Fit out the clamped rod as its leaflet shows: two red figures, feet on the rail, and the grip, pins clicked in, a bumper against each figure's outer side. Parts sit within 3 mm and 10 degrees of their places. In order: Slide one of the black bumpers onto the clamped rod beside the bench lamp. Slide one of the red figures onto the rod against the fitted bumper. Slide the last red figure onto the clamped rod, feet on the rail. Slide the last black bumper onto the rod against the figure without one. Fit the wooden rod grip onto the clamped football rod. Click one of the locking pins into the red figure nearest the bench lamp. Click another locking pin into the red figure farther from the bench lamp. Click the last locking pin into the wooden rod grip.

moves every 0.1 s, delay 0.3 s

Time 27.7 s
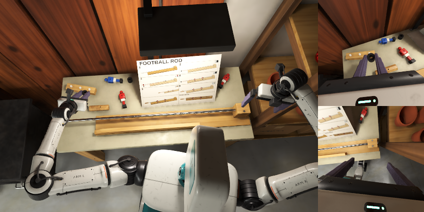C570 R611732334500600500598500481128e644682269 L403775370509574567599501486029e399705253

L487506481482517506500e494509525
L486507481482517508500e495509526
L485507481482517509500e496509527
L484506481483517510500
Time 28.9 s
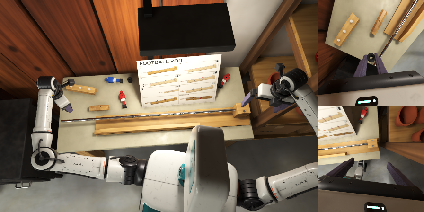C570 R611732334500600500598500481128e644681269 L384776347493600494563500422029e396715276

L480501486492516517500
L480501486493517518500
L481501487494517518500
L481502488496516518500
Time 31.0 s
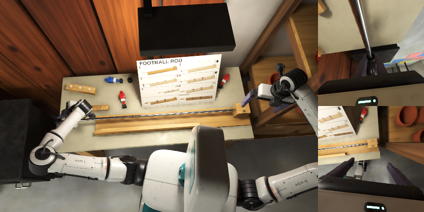C570 R611732334500600500598500481128e644681269 L369790334429571495507500400029e399705274

L547501503501500488500
L552500503501500484500
L553500504501500481500
L554500504501500480500
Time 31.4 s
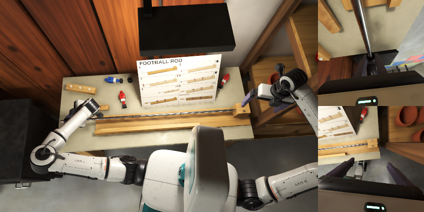C570 R611732334500600500598500481128e644682269 L382790335434575496507501400029e397708275

L554500504501500480500
L554500504501500479500
L553500503501500479500
L554501503502500479500
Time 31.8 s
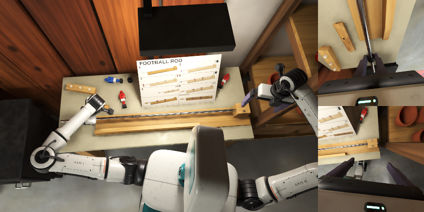C570 R611732334500600500598500481128e644682269 L405790336457590497507500400029e397711275

L554501504501500480500
L555501504501500483500
L555501504500499487500
L555501504501500494500
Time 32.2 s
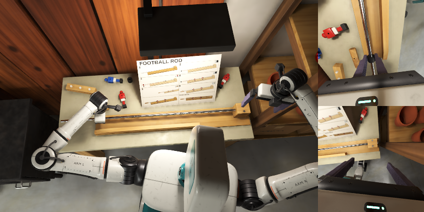C570 R611732334500600500598500481128e644682269 L428789338485599500507501400029e396715276

L555501504e515565552
L553501504e526558557
L554501504e532538556
L554500504e535519552
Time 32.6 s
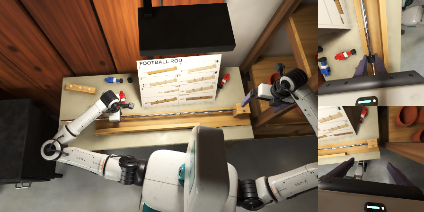C570 R611732334500600500598500481128e644682269 L452789340500600501507501400029e396731287

L554500504e536506548
L554500504e535496543
L554500504e536490539
L554500504e539484536
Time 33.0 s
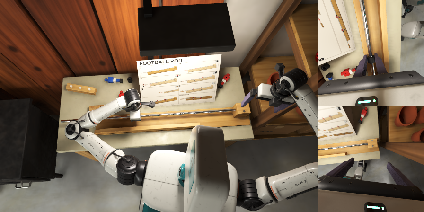C570 R611732334500600500598500481128e644681269 L476790341499600500507500400028e409749312

L554500504e538479532
L553500503e541474528
L551500503e540478523
L541500503
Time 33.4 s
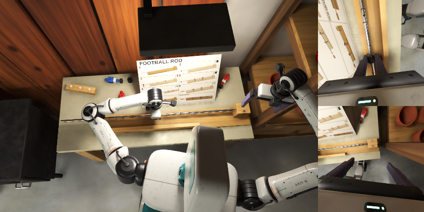C570 R611732334500600500598500481128e644681269 L500790343499600500507500400028e427745330

L528500502
L514500501
L505500500
hold
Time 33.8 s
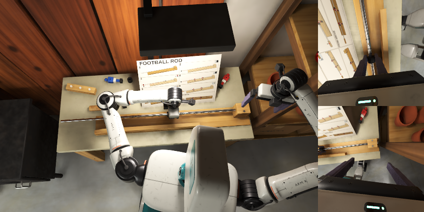C570 R611732334500600500598500481128e644682269 L519789344499600500507500400029e445736341

hold
L511500500
L523500501499500500500
L529500501
L529500501
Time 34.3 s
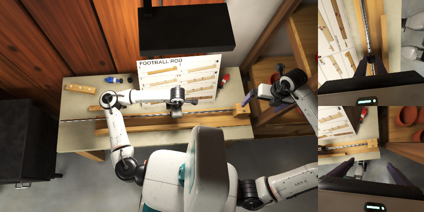C570 R611732334500600500598500481128e644682269 L522790345500600500507500400028e448736342

L526499501
L523499501
L516500500
L509500500
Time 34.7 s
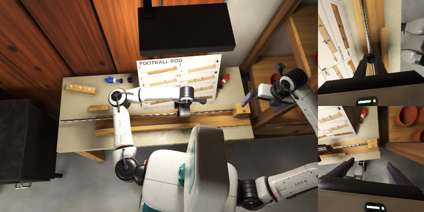C570 R611732334500600500598500481128e644682269 L533790345499600500507500400028e459736344

hold
hold
hold
L500500499500500500519
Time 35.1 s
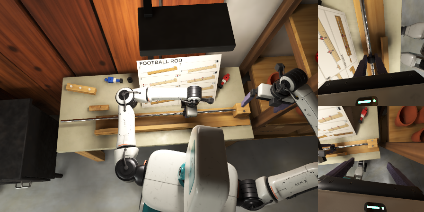C570 R611732334500600500598500481128e644682269 L540790346500600500507500400028e466736345

hold
hold
hold
hold
hold
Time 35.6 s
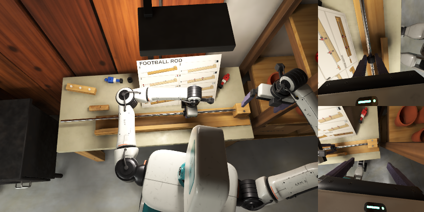C570 R611732334500600500598500481128e644682269 L540790346500600500507500400043e466736345

hold
hold
L496486500500498500500e494483501
L488474500500493500500e487473499
L470478500501484500500
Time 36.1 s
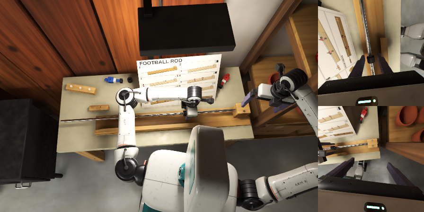C570 R611732334500600500598500481128e644682269 L540790345500600500507500400047e466736345

L453489501500475500500
L444495502499470500500
L442499501499469500500
L443500501500470501500
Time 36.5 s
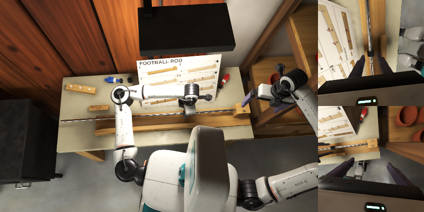C570 R611732334500600500598500481128e644682269 L533782345500600501519501402047e459728344

L443500502500470501500
L443500504499469501500
L444501507499469501500
L446501511500470501500
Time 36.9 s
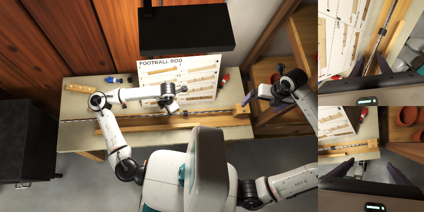C570 R611732334500600500598500481128e644682269 L509781346501600501561500420047e435729337

L447500516500470501500
L449500521499469501500e476497472
L450500525500469501500
L452500528500470501500
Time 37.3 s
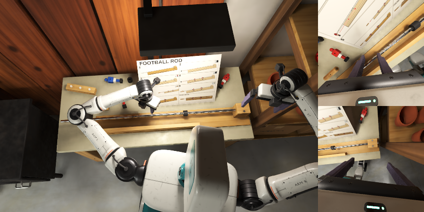C570 R611732334500600500598500481128e644682269 L484781349501600501590500457047e416730322

L454503529500472501500
L464513523500478501500
L476522515501485501500
L489524508501493501500
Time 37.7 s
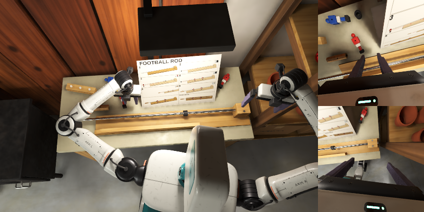C570 R611732334500600500598500481128e644682269 L462781360500600500600500502047e407730311

L496521503501498500500
L499512501
L500504500
hold
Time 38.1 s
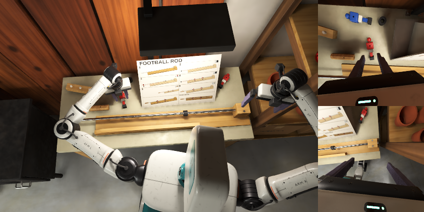C570 R611732334500600500598500481128e644682269 L451789367500600499596500527047e405732309

hold
L500509501
L500519501500501501500
L500523501
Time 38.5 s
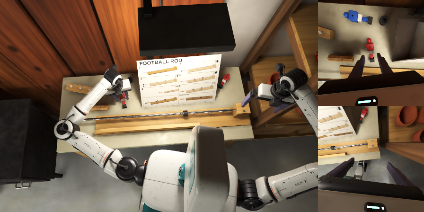C570 R611732334500600500598500481128e644682269 L450792367500600500596500527047e405733308

L500522501
L500518500
L500512500
L500506500
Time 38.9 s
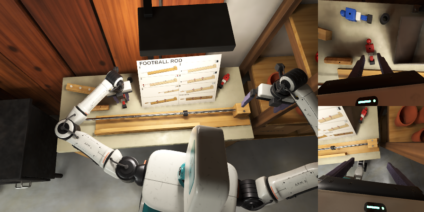C570 R611732334500600500598500481128e644682269 L451798368499600500597501526047e405734308

hold
hold
hold
L500500500500500500463
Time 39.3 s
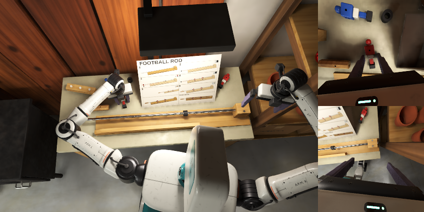C570 R611732334500600500598500481128e644682269 L451804368499600500597501526047e405736308

hold
hold
hold
hold
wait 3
